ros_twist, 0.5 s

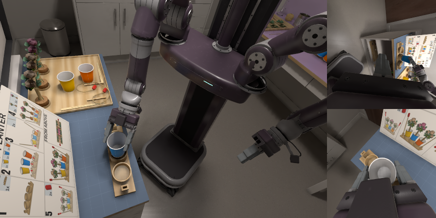R 502 -54 130, 63 25 -73, 35 -94 -1, 72. L 246 327 180, 64 -31 -70, 45 -59 67, 0. Base. Camera 729 242 762, -58 -34 -75, -64 76 15

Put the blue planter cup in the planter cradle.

right_twist: {linear: {x: 0.000, y: -0.001, z: -0.051}, angular: {x: 0.00, y: 0.00, z: 0.00}}
right_gripper: {position: 0.072}
left_twist: {linear: {x: 0.000, y: 0.000, z: 0.000}, angular: {x: 0.00, y: 0.00, z: 0.00}}
left_gripper: {position: 0.000}
cmd_vel: {linear: {x: 0.000, y: 0.000}, angular: {z: 0.000}}
